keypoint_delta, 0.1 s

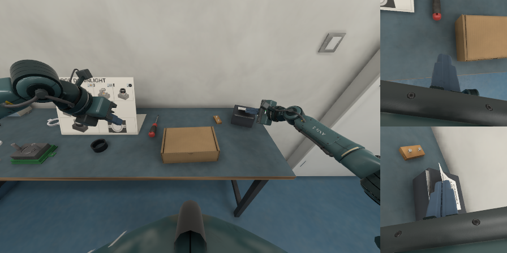R 305 399 579, -49 42 77, 19 -81 56, 0. L -242 281 345, 23 85 48, 97 -13 -22, 0. Base. Head 0 41. Camera 1325, 0 66 75, 100 0 0

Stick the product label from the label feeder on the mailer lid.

R502471505498504498500497503 L500500500505500499496501501 B500500500 E500499
